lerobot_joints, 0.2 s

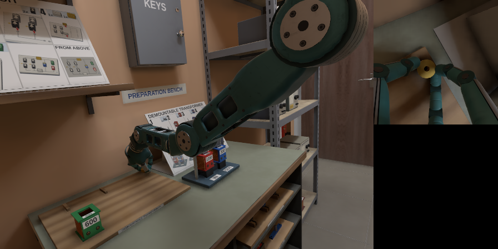R joints 9 49 45 3 -42 130, 741 -163 850, 26 -50 -83, -89 -46 -1, 17, tips 0 -37 152, 6 4 153, -6 3 153. Torso joints 624. Base. Camera 30 383 1203, 63 -75 -20, -78 -62 -11
{"j1.pos": 8.6, "j2.pos": 48.8, "j3.pos": 44.6, "j4.pos": 2.8, "j5.pos": -42.5, "j6.pos": 130.0, "grip.pos": 12, "thumb_x.pos": 0.0, "thumb_y.pos": -36.8, "thumb_z.pos": 151.8, "index_x.pos": 6.2, "index_y.pos": 3.6, "index_z.pos": 153.3, "middle_x.pos": -5.6, "middle_y.pos": 3.3, "middle_z.pos": 153.2, "t1.pos": 624.5, "forward.pos": 0.0, "left.pos": 0.0, "turn_left.pos": 0.0}

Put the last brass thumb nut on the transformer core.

{"j1.pos": 8.5, "j2.pos": 48.7, "j3.pos": 44.8, "j4.pos": 2.7, "j5.pos": -42.5, "j6.pos": 130.1, "grip.pos": 11, "thumb_x.pos": 0.0, "thumb_y.pos": -28.1, "thumb_z.pos": 149.3, "index_x.pos": -8.4, "index_y.pos": -5.2, "index_z.pos": 143.7, "middle_x.pos": 8.9, "middle_y.pos": -5.5, "middle_z.pos": 143.6, "t1.pos": 624.5, "forward.pos": 0.0, "left.pos": 0.0, "turn_left.pos": 0.0}
